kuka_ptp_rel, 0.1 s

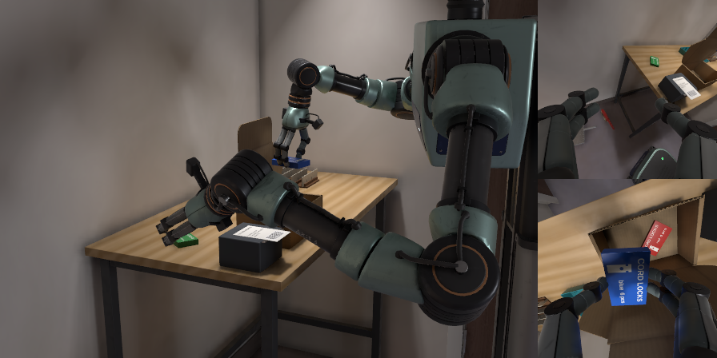R joints 6 67 121 64 -101 -33, 428 -427 199, 15 -8 -99, 49 87 0, 50, tips 0 -34 145, 12 34 146, -12 34 146. L joints 1 40 119 75 -61 70, 520 205 210, 55 -67 -51, -68 -71 19, 78, tips 0 48 146, 12 -47 147, -12 -47 147. Torso joints 723. Base. Camera 211 1189 537, 17 -96 -24, -99 -17 -1

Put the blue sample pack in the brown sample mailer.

R: PTP_REL {A1 0.36, A2 -5.50, A3 -0.50, A4 -3.76, A5 -1.35, A6 -10.11}
R: GRIP(35.6)
L: GRIP(78.5)
